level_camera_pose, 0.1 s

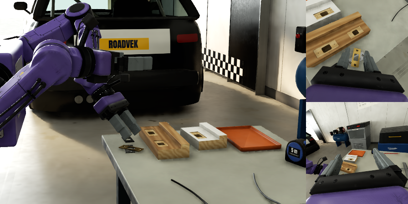R -46 168 1160, 75 7 65, 66 -1 -75, 94. L -60 414 1423, 60 72 -33, -49 1 -87, 42. Camera 1316, 0 22 97, 100 -1 0
R489542540575507565566499425094 L485604606560572467451501413042

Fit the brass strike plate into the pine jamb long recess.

R488542540 L485605606
